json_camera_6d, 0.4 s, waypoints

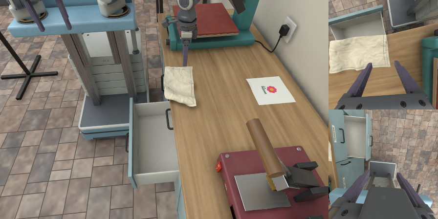R -372 -283 670, 2 62 79, -100 8 -4, 80. L 88 -225 853, 2 63 78, 4 -78 63, 66. Camera 1465, -2 -62 -79
{"right": {"position": [-0.372, -0.283, 0.670], "rotation": [0.092, 0.783, -0.615, -0.996, 0.085, -0.042], "gripper": 0.080}, "left": {"position": [0.088, -0.225, 0.853], "rotation": [-0.999, -0.015, 0.039, 0.036, -0.777, 0.628], "gripper": 0.066}}

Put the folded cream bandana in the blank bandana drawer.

{"right": {"position": [-0.372, -0.283, 0.670], "rotation": [0.092, 0.783, -0.615, -0.996, 0.085, -0.042], "gripper": 0.080}, "left": {"position": [0.087, -0.215, 0.863], "rotation": [-1.000, 0.001, 0.028, 0.017, -0.777, 0.629], "gripper": 0.069}}
